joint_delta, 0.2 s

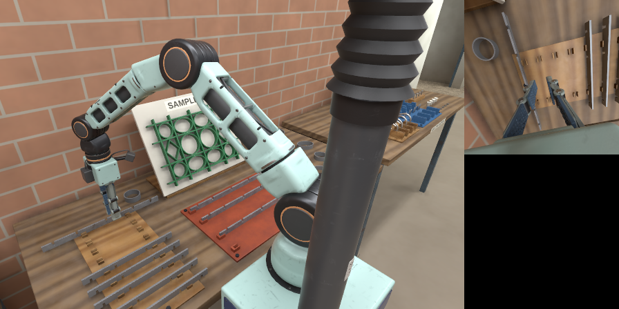R joints -12 45 13 82 -11 55 -64, 570 203 82, -1 0 -100, -100 -4 1, 27. Torso joints 382. Base. Camera -186 391 650, 66 -59 -48, -67 -75 0

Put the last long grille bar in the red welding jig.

R488558493402497527508500 B500500500
